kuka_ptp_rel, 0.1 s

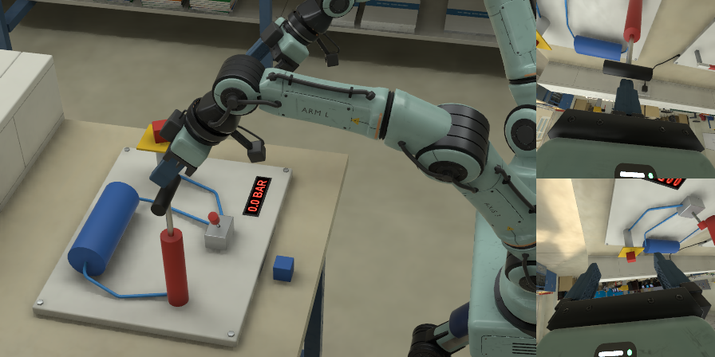R joints 30 11 52 96 -34 33 3, 482 -112 215, 63 30 -72, -43 90 0, 94. L joints -6 16 -1 59 -20 61 -1, 524 281 289, 58 0 -82, 0 100 0, 0. Torso joints 273. Camera 123 1263 1144, 18 -75 -64, -98 -22 -1

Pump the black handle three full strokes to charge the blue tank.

R: PTP_REL {A1 -0.05, A2 0.08, A3 -0.03, A4 -0.07, A5 -0.06, A6 0.04, A7 0.03}
L: PTP_REL {A1 0.56, A2 -0.22, A3 -0.30, A4 3.30, A5 -0.02, A6 -3.16, A7 0.33}
L: GRIP(0.1)
